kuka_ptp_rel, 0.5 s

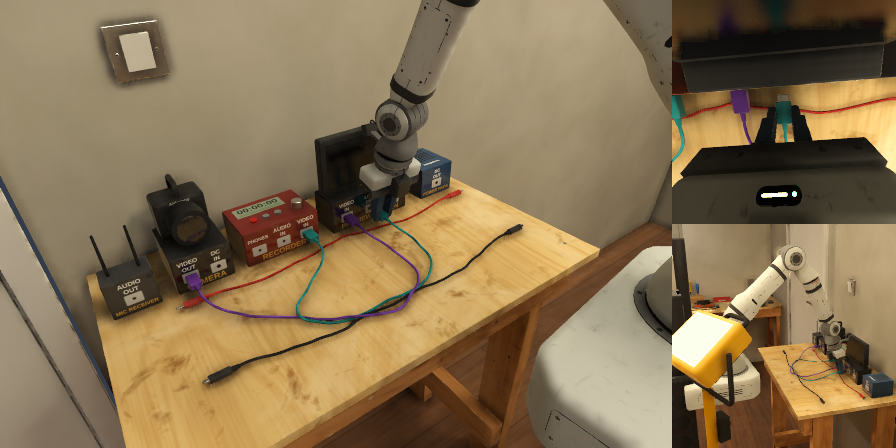R joints -1 41 115 -13 10 20, 596 -1 39, 26 -4 -97, -10 -99 1, 20. Torso joints 547. Base. Camera 36 528 500, 68 -50 -53, -62 -78 -6

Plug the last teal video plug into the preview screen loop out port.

PTP_REL {A1 0.65, A2 0.47, A3 -1.46, A4 5.48, A5 0.63, A6 -5.88}
GRIP(0.0)
